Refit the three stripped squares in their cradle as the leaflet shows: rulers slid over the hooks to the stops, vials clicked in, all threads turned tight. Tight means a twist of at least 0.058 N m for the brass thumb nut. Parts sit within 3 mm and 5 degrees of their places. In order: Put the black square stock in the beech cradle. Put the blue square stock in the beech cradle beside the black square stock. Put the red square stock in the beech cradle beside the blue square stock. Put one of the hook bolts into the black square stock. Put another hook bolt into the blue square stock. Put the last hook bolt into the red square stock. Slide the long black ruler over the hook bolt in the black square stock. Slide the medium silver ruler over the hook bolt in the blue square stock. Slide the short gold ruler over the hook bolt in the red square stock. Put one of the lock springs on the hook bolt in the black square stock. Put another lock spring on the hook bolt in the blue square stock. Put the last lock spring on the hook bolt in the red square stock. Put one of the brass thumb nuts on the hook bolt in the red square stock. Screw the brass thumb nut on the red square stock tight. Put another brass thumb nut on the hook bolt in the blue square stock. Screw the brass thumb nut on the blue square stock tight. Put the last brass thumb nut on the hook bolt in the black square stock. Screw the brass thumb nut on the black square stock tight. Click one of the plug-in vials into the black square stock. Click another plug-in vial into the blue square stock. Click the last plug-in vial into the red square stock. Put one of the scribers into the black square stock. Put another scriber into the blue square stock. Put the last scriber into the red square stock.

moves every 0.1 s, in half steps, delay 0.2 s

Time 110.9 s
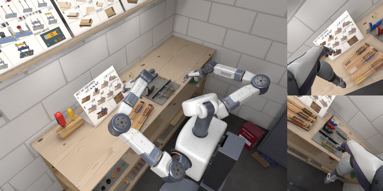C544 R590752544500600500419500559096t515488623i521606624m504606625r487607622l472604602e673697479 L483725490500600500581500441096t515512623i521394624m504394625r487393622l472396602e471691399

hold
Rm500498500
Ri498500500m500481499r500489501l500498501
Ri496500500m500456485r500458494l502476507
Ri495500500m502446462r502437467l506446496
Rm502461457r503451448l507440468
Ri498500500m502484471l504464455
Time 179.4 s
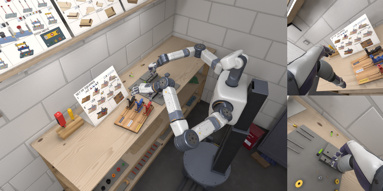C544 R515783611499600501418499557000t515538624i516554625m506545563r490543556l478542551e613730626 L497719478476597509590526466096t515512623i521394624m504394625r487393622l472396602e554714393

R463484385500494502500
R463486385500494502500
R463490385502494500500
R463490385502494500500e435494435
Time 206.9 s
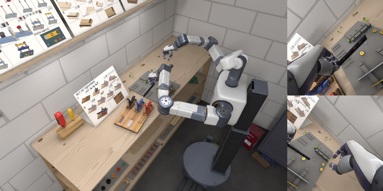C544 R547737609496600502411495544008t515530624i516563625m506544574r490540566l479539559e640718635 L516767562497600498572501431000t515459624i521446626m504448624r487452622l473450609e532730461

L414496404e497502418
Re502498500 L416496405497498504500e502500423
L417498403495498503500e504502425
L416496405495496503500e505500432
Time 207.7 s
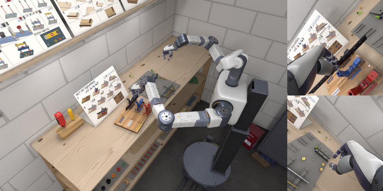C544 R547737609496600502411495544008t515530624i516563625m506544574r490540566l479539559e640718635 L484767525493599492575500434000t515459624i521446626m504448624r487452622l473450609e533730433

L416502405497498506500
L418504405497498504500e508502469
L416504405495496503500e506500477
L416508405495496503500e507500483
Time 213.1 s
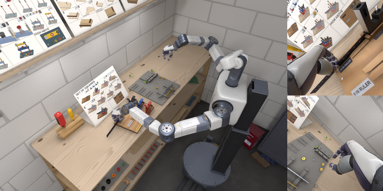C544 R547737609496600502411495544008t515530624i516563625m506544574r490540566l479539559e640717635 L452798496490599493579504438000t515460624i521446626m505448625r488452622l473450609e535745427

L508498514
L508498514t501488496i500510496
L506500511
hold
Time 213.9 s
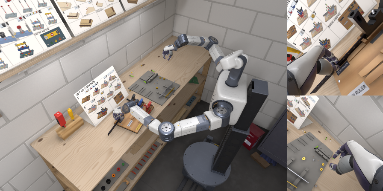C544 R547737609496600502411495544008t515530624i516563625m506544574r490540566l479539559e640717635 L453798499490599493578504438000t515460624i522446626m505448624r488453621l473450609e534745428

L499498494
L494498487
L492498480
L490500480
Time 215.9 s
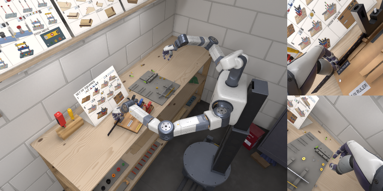C544 R547737609496600502411495544008t515530624i516563625m506544574r490540566l479539559e640717635 L453798498493599491578500438000t515460625i522446626m505449624r488453621l473450609e534745431

L509500518
L507500516
L504500509
hold
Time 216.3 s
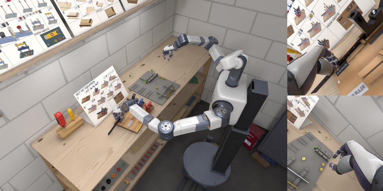C544 R547737609496600502411495545008t515530624i516563625m506544574r490540566l479539559e640717635 L454798501493599491578500438000t516460625i522446626m505449624r488453621l473450609e534745431

hold
hold
hold
L497500493
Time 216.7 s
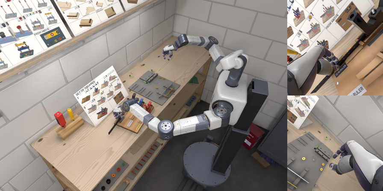C544 R547737609496600502411495544008t515530624i516563625m506544574r490540566l479539559e640717635 L454798501493599491578500438000t516460625i522446626m505449624r488453621l473450609e534745432

L493500484
L490500478
L488500475
L488500475
L490500478
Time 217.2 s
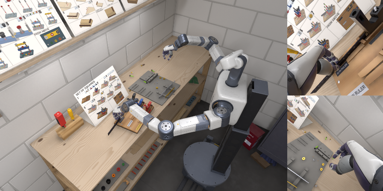C544 R547737609496600502411495544008t515530624i516563625m506544574r490540566l479539559e640717635 L453798499493599491578500438000t516460625i522446626m505449624r488453621l473450609e534745430

L494500487
hold
hold
L504500501502500509500
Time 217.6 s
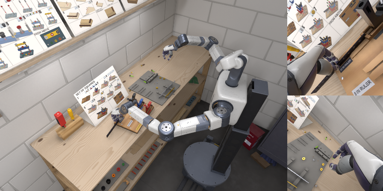C544 R547737609496600502411495544008t515530624i516563625m506544574r490540566l479539559e640717635 L451798495493599491578500438000t516460625i522446626m505449624r488453621l473450609e534745429

L509500504507500516500e508502467
L513500509508500514500t501488496i498510496e508500471
L510500512
L511500518
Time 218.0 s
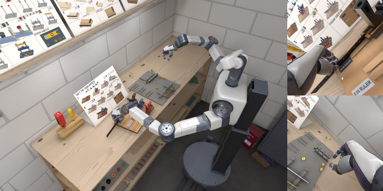C544 R547737609496600502411495544008t515530624i516563625m506544574r490540566l479539559e640717635 L452798496487599493578506438000t516460625i522446626m505449624r488453621l473450609e535746425

L512500523
hold
hold
hold
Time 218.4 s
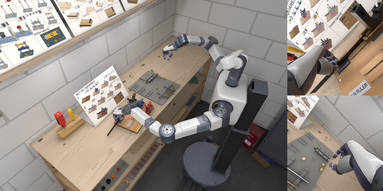C544 R547737609496600502411495544008t515530624i516563625m506544574r490540566l479539559e640717635 L453798498486599495578508438000t515460624i521446626m505448624r488453621l473450609e535746426

L499498496
L496498489
L493500482
L492500480
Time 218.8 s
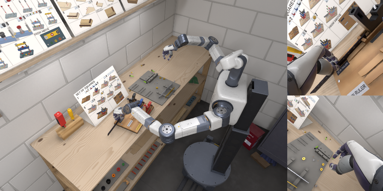C544 R547737609496600502411495544008t515530624i516563625m506544574r490540566l479539559e640717635 L453798498486599495578508438000t516460624i521446626m505448624r488453621l473450609e535746426

L493500484
hold
hold
hold
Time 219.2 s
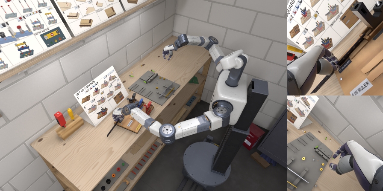C544 R547737609496600502411495544008t515530624i516563625m506544574r490540566l479539559e640717635 L452798495486599495578508438000t516460624i521446626m505448624r488453621l473450609e535746425

L495500503492500486500
L491500506488500477500
L496500511490500480500
L503500517
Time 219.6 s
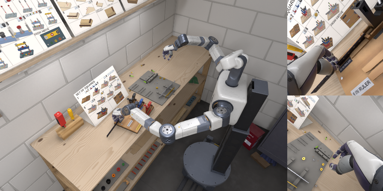C544 R547737609496600502411495544008t515530624i516563625m506544574r490540566l479539559e640717635 L451798495491599492578502438000t516460625i521446626m505448624r488453621l473450609e534745430

L509498516
L509498516500500500500
hold
hold
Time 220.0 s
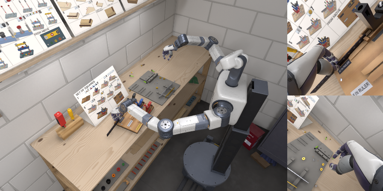C544 R547737609496600502411495544008t515530624i516563625m506544574r490540566l479539559e640717635 L452798498497599489578495438000t516460625i521446626m505448624r488453621l473450609e533744433

hold
hold
hold
hold
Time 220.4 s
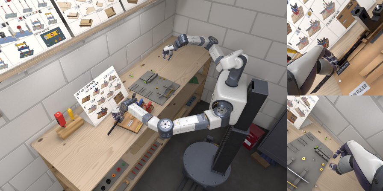C544 R547737609496600502411495544008t515530624i516563625m506544574r490540566l479539559e640717635 L453798499497599489578495438000t516460625i521446626m505448624r488453621l473450609e533744434

L497500493
L492500486
L490500480
L491500482
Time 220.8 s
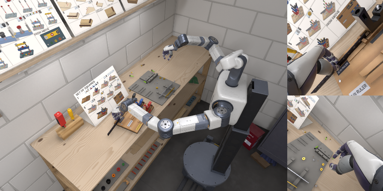C544 R547737609496600502411495544008t515530624i516563625m506544574r490540566l479539559e640717635 L452798498497599489578495438000t516460625i521446626m505448624r488453621l473450609e533744433

L494500489
hold
hold
hold
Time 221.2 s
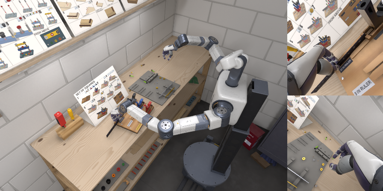C544 R547737609496600502411495544008t515530624i516563625m506544574r490540566l479539559e640717635 L451798495497599489578495438000t516460625i521446626m505448624r488453621l473450609e533744433

L504500499504500509500
L508500500509500518500
L513500498510500522500e514504446
L512500500510500520500
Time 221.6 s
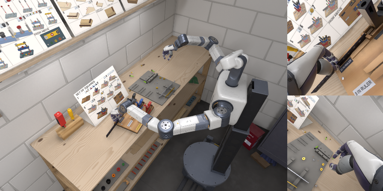C544 R547737609496600502411495544008t515530624i516563625m506544574r490540566l479539559e640717635 L451798496494599490578499438000t516460625i521446626m505448624r488453621l473450609e534745429

L511500506508500514500t500488495m499502498
L510502514
L512500521
L512498521t501488496m500501500
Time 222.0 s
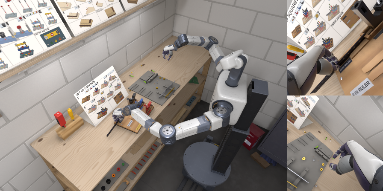C544 R546737609496600502411495544008t515530624i516563625m506544574r490540566l479539559e640717635 L452798496482598496578512438000t515460624i521446626m504448624r488453621l473450609e536746423

L510498514
hold
hold
hold
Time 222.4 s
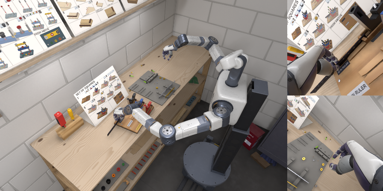C544 R546737609496600502411495544008t515530624i516563625m506544574r490540566l479539559e640717635 L453798498482598496578512438000t515460624i521446626m504448624r488453621l473450609e536746424

hold
L501500496
L498500489
L495500483
L492500480500500500500
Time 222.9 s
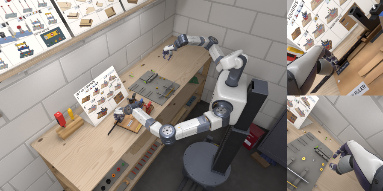C544 R547737609496600502411495544008t515530624i516563625m506544574r490540566l479539559e640717635 L453798498482598496578512438000t515460624i521446626m504448624r488453621l473450609e536746423

L493500482
L496500489
hold
Lt499489496r501503498
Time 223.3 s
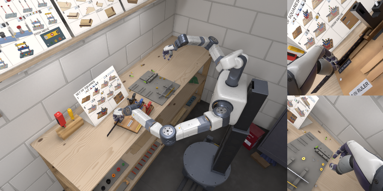C544 R547737609496600502411495544008t515530624i516563625m506544574r490540566l479539559e640717635 L452798496481598497577512438000t516460624i521446626m504448624r488453621l473450609e536746422

hold
L498500498497500495500
L494500497492500490500
L493500497490500488500
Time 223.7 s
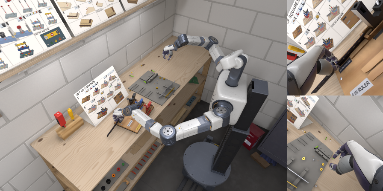C544 R547737609496600502411495544008t515530624i516563625m506544574r490540566l479539559e640717635 L452798496482598496578512438000t516460624i521446626m504448624r488453621l473450609e536746423

L496500499491500492500
hold
Lm501502499r500501499
hold
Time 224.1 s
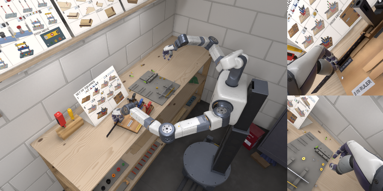C544 R547737609496600502411495544008t515530624i516563625m506544574r490540566l479539559e640717635 L451798495488599491578504438000t516460624i521446626m504448624r488453621l473450609e535745427

R496500497t499494500i499506500
R483500484498506502500t499489500i499511500
R463502469498510502500t500491500
R441512448496516501500
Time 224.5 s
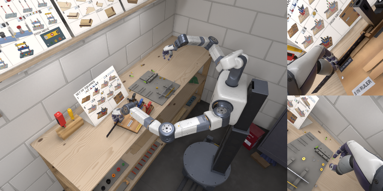C544 R546737608496600502411495546017t515525625i515569625m506544574r490540566l479539559e639717635 L451798495488599491578504438000t515460624i521446626m504448624r488453620l473450609e535745427

R424526437496520501500
R418538429494524501500t500499500
R418542429493524503500e403494453
R418546429493524503500e406498448
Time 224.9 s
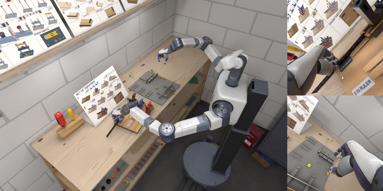C544 R532741597495600499418496556024t515520624i515574625m506544574r490540566l479539559e622715629 L451798495488599491578504438000t515460624i521446626m504448624r488453620l473450609e535745427

R418546429495522503500e407502442 L500498500
R419548432495522503500e410510438
R421548432495522503500e415514433
R423550432495522505500e418518427
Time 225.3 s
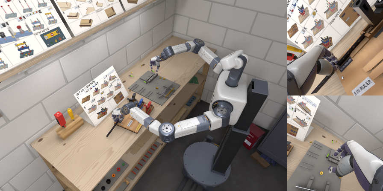C544 R516750583493600496427498569024t515519625i515574625m506544574r490540566l479539559e604716618 L451798495488599491578504438000t515460624i521446626m504448624r488453620l473450609e535745427

R421552432495522505500e420522420 Lr500499500
R421552432495522505500e428522417
R421554432495522505500
R423554432497522506500
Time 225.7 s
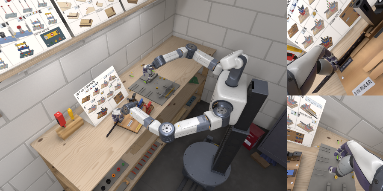C544 R501760570490599494438499579024t515519625i515574625m506544574r490540566l479539559e589719603 L451798495488599491578504438000t515460624i521446626m504448624r488452620l473450609e535745427

R425558435497520506500
R430558440497520506500
R439556446497518504500
R455546461497514504500
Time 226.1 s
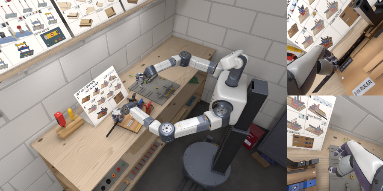C544 R486771557487599492450500587024t515519625i515574625m506544574r490540566l479539559e577726583 L451798495488599491578504438000t515460624i521446626m504448624r488452620l473450609e535745427

R472536474
R487518491
R496508499
hold
